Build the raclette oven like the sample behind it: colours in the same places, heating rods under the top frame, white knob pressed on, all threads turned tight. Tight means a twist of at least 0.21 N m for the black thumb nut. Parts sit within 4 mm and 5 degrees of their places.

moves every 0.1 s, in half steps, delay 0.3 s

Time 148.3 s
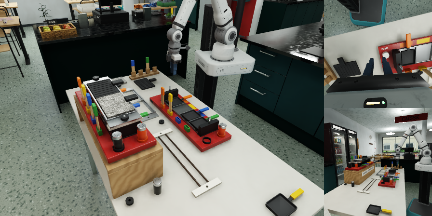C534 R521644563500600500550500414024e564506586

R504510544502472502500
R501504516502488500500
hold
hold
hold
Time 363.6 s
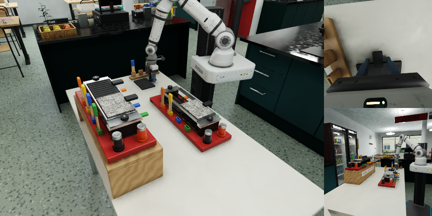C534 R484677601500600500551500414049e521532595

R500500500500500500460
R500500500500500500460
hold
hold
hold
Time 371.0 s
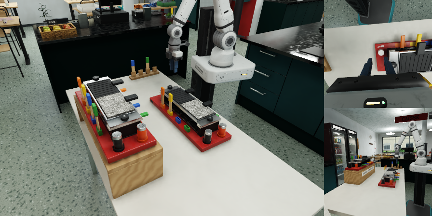C534 R517636558500600499551499414034e566500572

R439504607
R437504607
R437504607
R437506607
R437504607
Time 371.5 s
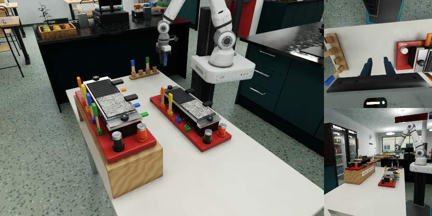C534 R501636584500600499551499414034e557503583

R437504607
R439504607
R439504607
R439504603
R448504587
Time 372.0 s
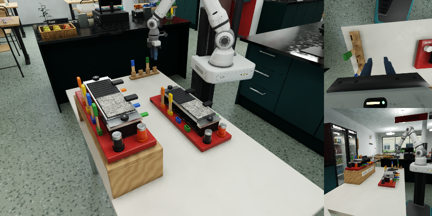C534 R486637611500600499551499414034e546510596

R461502564
R480500535
hold
hold
hold
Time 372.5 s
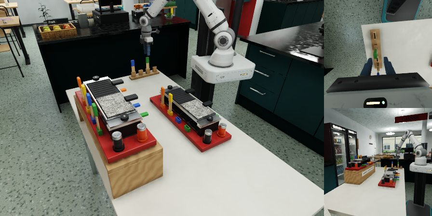C534 R474638631500600500551500414034e539517605

hold
hold
R500500500500498500500
hold
hold
hold
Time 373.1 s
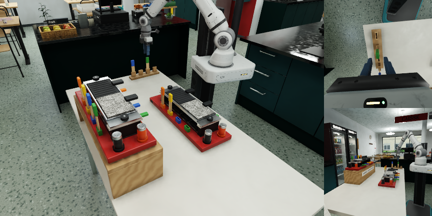C534 R474638631500600500552500414034e539517605

R502526500
R504550502
R504558504
R500546502
R500532500502500500500
R500520500
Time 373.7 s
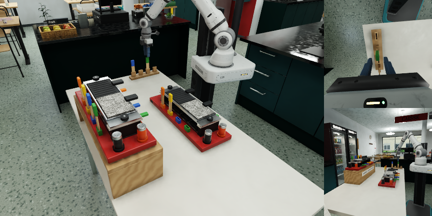C534 R474644631500600500552500415034e535521607

R500510500
R500504500
hold
R500498498500500500466
hold
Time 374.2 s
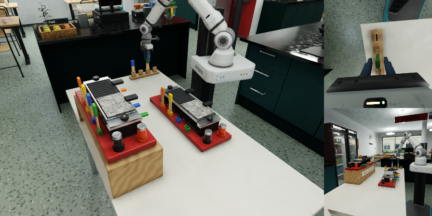C534 R474651631500600501552500415034e533523608

hold
R500500500
hold
hold
hold
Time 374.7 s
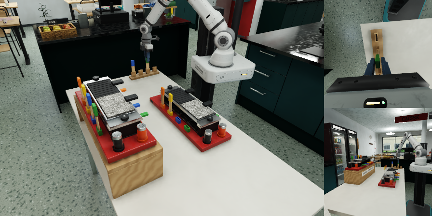C534 R474651631500600501552500415012e533523608

hold
R500474500
R500446500
R502428500
R504428496500502500500
R507424476500512500500
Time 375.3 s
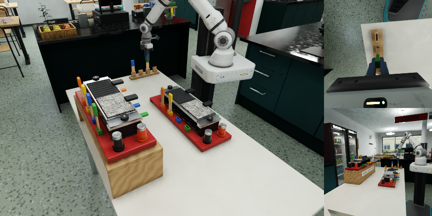C534 R474646631500600501552500415011e535521607

R516424449500522498500
R528444417498534498500
R537474396498544500500
R538490386498548500500
R538492384500548500500
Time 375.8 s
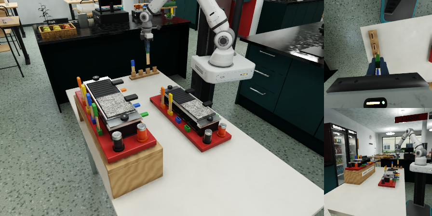C534 R478628622500600501539500408011e546511599

R536492384498546500500
R538492384498544500500
R538492386498542500500
R538492384498542500500
R538492384498540500500
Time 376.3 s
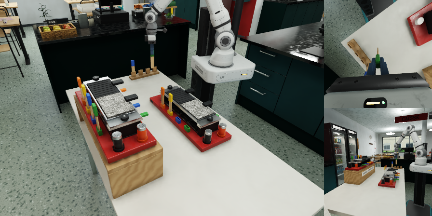C534 R488625593500600500499500400011e556504586

R538492384498538500500
R538492384498536500500
R536492384498534500500
R538492384498532498500
R538490384498532498500
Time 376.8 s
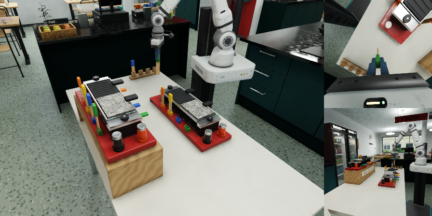C534 R498623563499600500465500406011e564500575

R536490384498530500500
R536492384500528500500
R538496384500526500500
R538498382498526498500
R536498382498524500500
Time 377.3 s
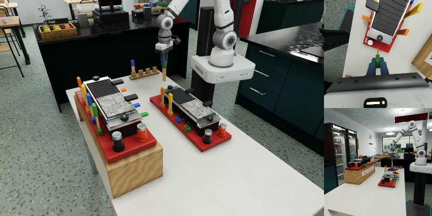C534 R508621534499600501441500419011e569500566

R536500384498522500500
R538502384498520500500
R538502382498518498500
R536502382500516498500
R536502382500516500500
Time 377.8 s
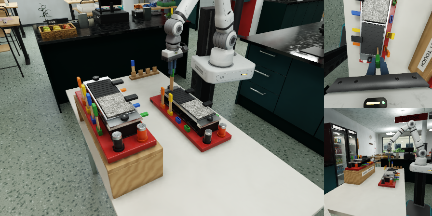C534 R518621505499600501425500433011e570502554

R536502384498514500500
R538500386498512500500
R538502384498510500500
R537508388500510500500
R530538408
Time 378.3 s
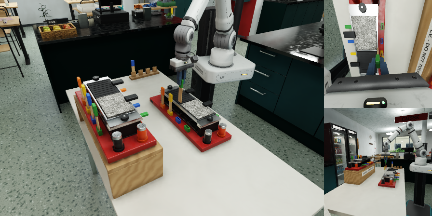C534 R528621475499600501417500444011e570508538

R521568435498504500500
R508576468
R502562490
R500536502
hold
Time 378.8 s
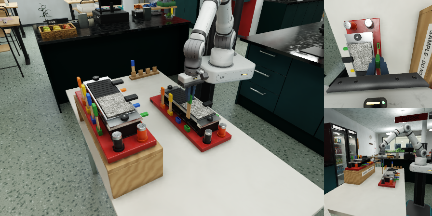C534 R535632455499600501414500449011e568519522

hold
hold
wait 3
R498502500
R498506500500502498500
R498510500
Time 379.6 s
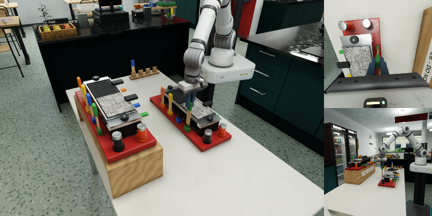C534 R535637455499600500414499449011e567520520

R498512500
R498512500
R500512500
R500512500
R502512502
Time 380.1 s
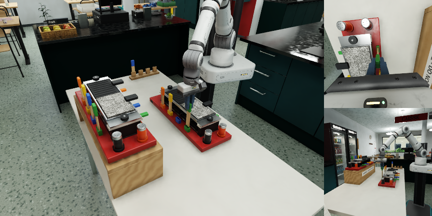C534 R534639455500600500414500449011e566522519

R500510502
R500510500
R500512500
R500512500
R500512500
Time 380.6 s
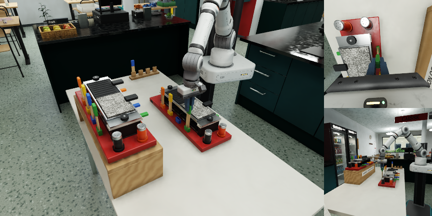C534 R534642455500600500414500449011e566523518

R500512500
R500512500
R500512500
R500512500
R500508500
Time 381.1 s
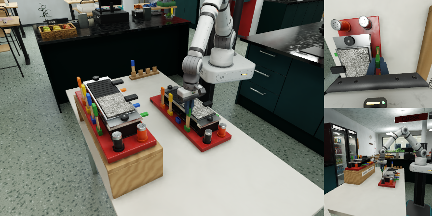C534 R534646455500600500414500449011e565525517

hold
hold
R500500500
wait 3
R500500500500500500513
hold
hold
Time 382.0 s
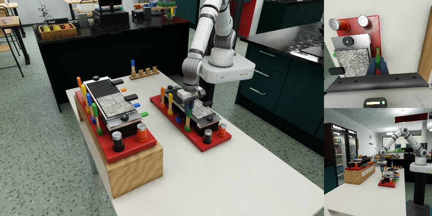C534 R534647455500600500414500449011e565525516

hold
hold
hold
R500488500
R500470502
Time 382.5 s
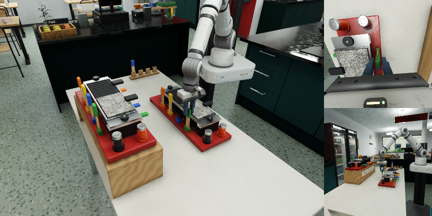C534 R534647455500600500414500449024e565525516

R498432504
R495406512500498500510
R478418543500488500500
R460454578502478500500
R447486601502472500500
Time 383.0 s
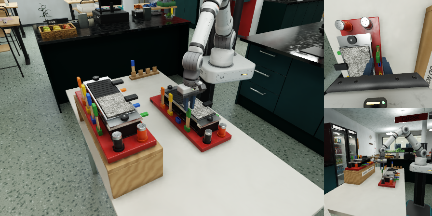C534 R534635456500600500414500449024e567519522

R443500607500470500500
R443506609500470500500
R443506607500470500500
R443506607502470500500
R445506607502470500500
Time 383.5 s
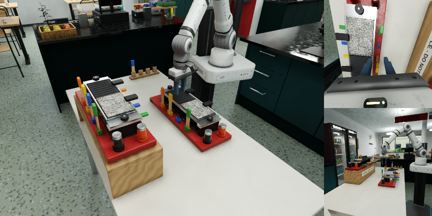C534 R521630480500600500428500430034e564511537

R445506607500470502500
R443506609500470502500
R443506609502468500500
R443506607502468500500
R445508607502470500500
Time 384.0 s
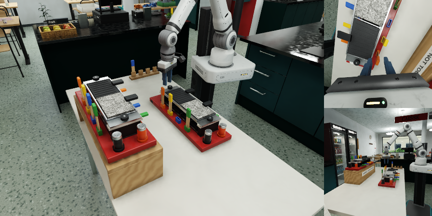C534 R507631507500600500449499414034e559508549

R445506607500470502500
R443506607500470502500
R443506607502470500500
R443506607502470500500
R443506607502470500500
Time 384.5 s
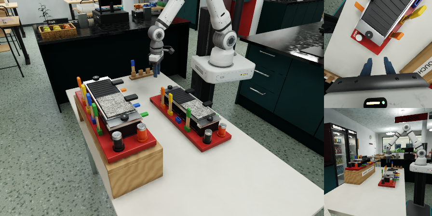C534 R492633535500600499474499403034e552508561

R443506607500470502500
R443506607500470502500
R443506607502470500500
R445506607502468500500
R443506607502468500500
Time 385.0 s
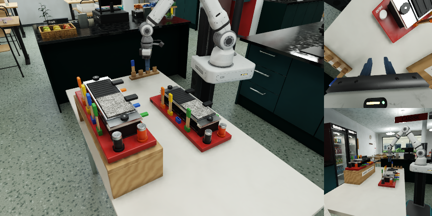C534 R478635562500600499501499400034e543511573

R445506607500470502500
R443506607500470502500
R445506607502470500500
R443506607502470500500
R445506605502470500500
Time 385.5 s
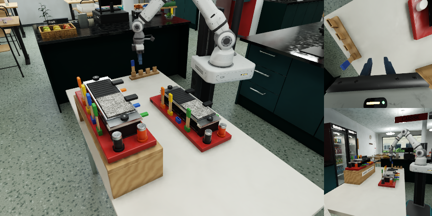C534 R463636589500600499528499404034e534517586

R453506594500474502500
R462506576500478502500
R478502543
R491500514502496500500
R498498500
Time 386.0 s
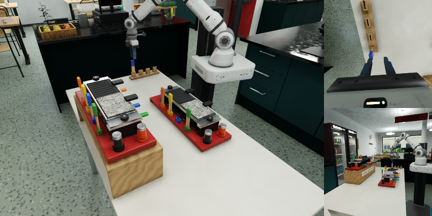C534 R450638614500600499550499413034e526527598

hold
hold
hold
hold
hold
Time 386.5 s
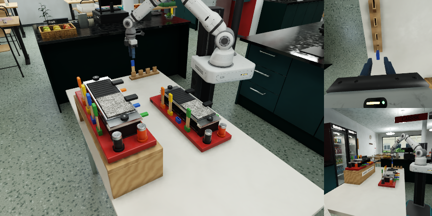C534 R449638616500600500552500414034e525528599

hold
R500524500500502500500
R500548500500504500500
R500558500
R500546500
R502530498
R500520498
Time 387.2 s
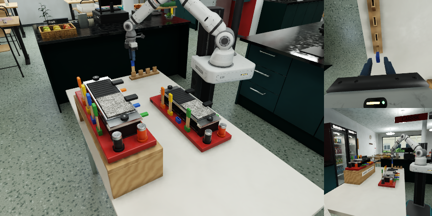C534 R449645616500600500550500414034e522532600

hold
R500504500
hold
R500500500502500500466
hold
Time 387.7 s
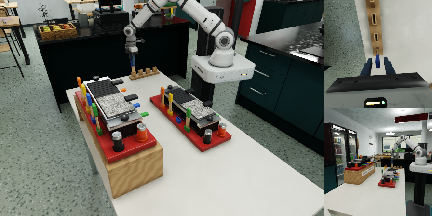C534 R449650616500600500550500414034e520534600

hold
hold
hold
hold
hold
hold
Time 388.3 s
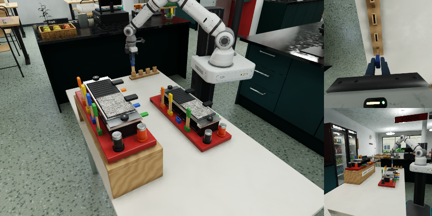C534 R449650616500600501550501413011e520534600

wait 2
R500472500
R500444500
R502428500
R504430496500498500500
R513430471498492500500
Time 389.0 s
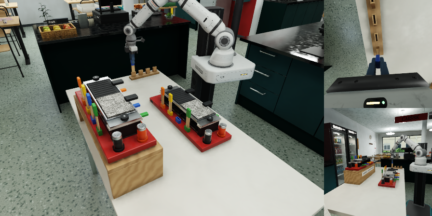C534 R449645616500600501550501414011e522531599

R527432443498482500500
R544448416500474500500
R553466401500470500500
R555480395500468500500
R555480395500468500500
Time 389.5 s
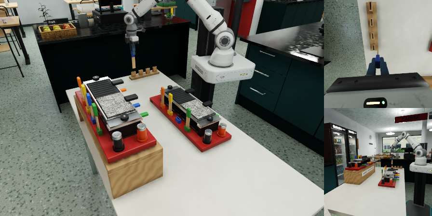C534 R454628606499600501560501420011e532520593

R555480395500466498500
R555480395500466498500
R553480395498468498500
R553478395498468500500
R555478395500468500500
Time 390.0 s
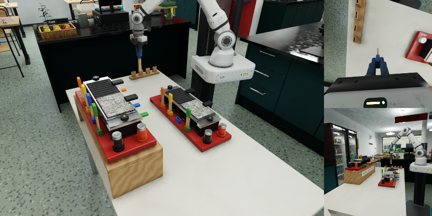C534 R468623580499600501580501440011e544510580

R555480393500466500500
R555480393500466498500
R553480395498468498500
R553480395498468498500
R555480395498468500500
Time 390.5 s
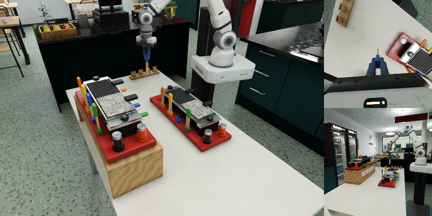C534 R483618553499600501594501466011e555504570

R555480393500466500500
R555480393500466500500
R553480393500466498500
R553482395498468498500
R555484395498468498500
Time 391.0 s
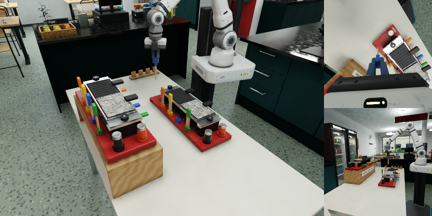C534 R497613526499600501600501495011e564502562

R555486393498468500500
R555486393500466500500
R555492395500466500500
R553512399500468498500
R549536403498470498500
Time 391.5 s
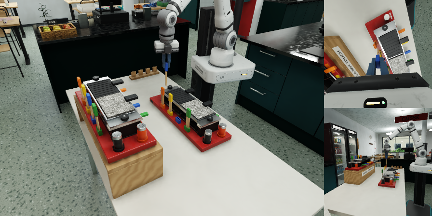C534 R511609499499600501597501524011e569502553

R542562412498472498500
R536580426498476500500
R524600453498486500500
R511606477
R502582496
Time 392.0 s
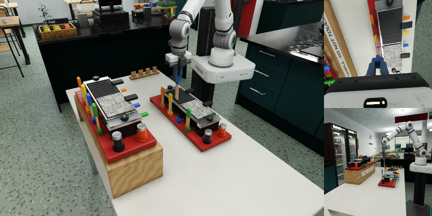C534 R523620475500600501587500549011e567509538

R498548500500500500500
R500518502
hold
hold
hold
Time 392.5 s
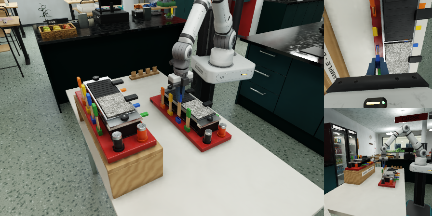C534 R525637472500600500586500551011e563516529

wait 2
R498502500
R498508502
R496512502
R498512500
R500510500
R500510500
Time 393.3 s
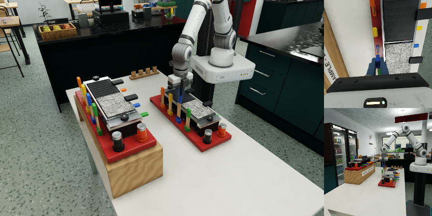C534 R524638473500600500586500551011e562516529

R500512500
R500512500
R500512500
R500512500
R500512500
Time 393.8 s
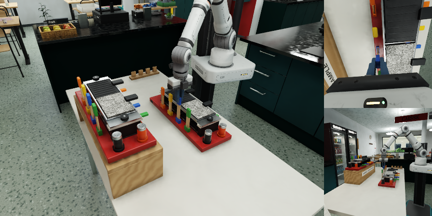C534 R524641473500600500586500551011e561518528

R500512500502500502500
R500512502
R500512502
R498510502
R498510500
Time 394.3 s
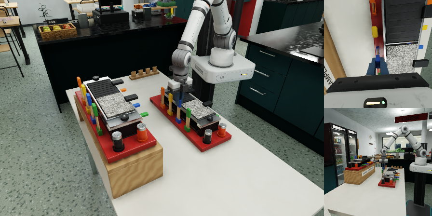C534 R524644472499600501586500551011e561519526

R500512500
R500510502
R500506502
hold
hold
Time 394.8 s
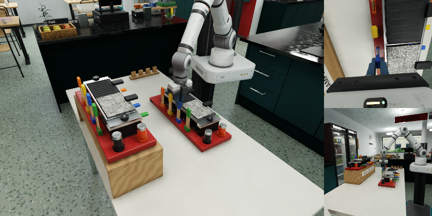C534 R524647472499600501586500551011e560520525

R500500500500500500500
hold
hold
hold
R500500500500500500513
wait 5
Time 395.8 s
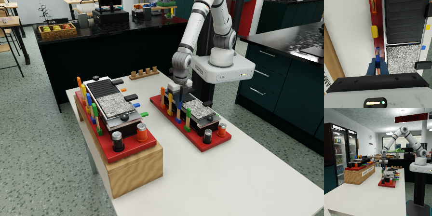C534 R524647472499600501586500551019e560520525

hold
hold
R500488500
R500472502
R504434504
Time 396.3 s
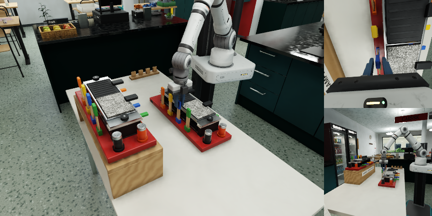C534 R524647472499600501586500551024e560520525

R512406507500500500540
R541408524500500500540
R572434543500500500540
R593458554500500500540
R597470555
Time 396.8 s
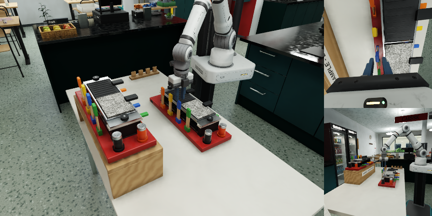C534 R526632473499600500586501551026e567512534

R582478548502500498500
R560484535
R533494518
hold
R502500500
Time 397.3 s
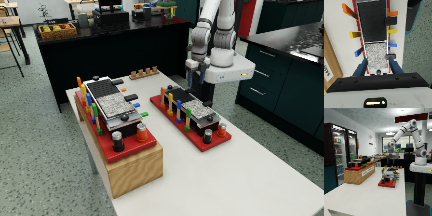C534 R547623486499600501586501551070e580501548

hold
hold
hold
hold
hold
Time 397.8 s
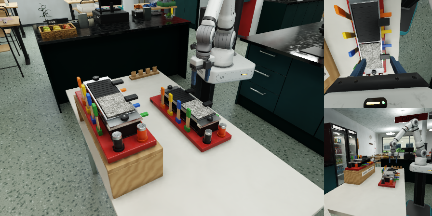C534 R550622488500600501586500551070e581501548

hold
hold
hold
hold
hold
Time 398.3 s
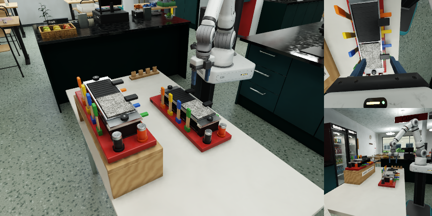C534 R550622488500600501586500551070e581501548

hold
hold
hold
hold
hold
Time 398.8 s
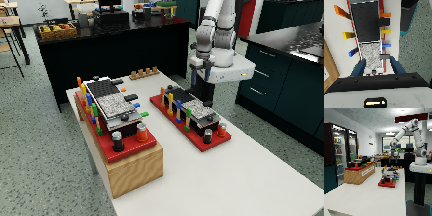C534 R550622488500600501586500551070e581501548

done
